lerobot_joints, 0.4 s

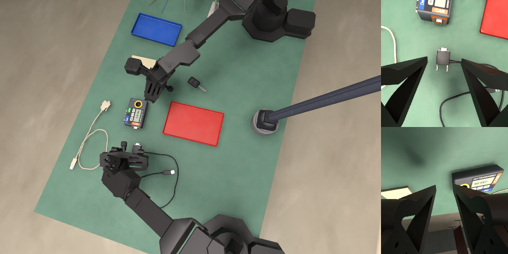R joints 55 43 56 -15 66 63, 446 -8 74, 36 9 -93, 4 99 11, 27. L joints 22 17 101 30 52 104, 452 226 72, 5 -44 -90, -99 -14 1, 54. Camera 223 293 903, 6 -23 -97, -97 -23 0
{"right_j1.pos": 54.8, "right_j2.pos": 42.8, "right_j3.pos": 55.8, "right_j4.pos": -15.2, "right_j5.pos": 65.6, "right_j6.pos": 62.7, "right_grip.pos": 41, "left_j1.pos": 22.1, "left_j2.pos": 17.5, "left_j3.pos": 100.8, "left_j4.pos": 29.5, "left_j5.pos": 52.1, "left_j6.pos": 104.0, "left_grip.pos": 82}

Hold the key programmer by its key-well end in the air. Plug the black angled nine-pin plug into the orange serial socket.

{"right_j1.pos": 57.5, "right_j2.pos": 49.8, "right_j3.pos": 47.1, "right_j4.pos": -25.7, "right_j5.pos": 68.9, "right_j6.pos": 60.6, "right_grip.pos": 41, "left_j1.pos": 23.0, "left_j2.pos": 18.4, "left_j3.pos": 100.2, "left_j4.pos": 28.7, "left_j5.pos": 51.5, "left_j6.pos": 104.3, "left_grip.pos": 82}
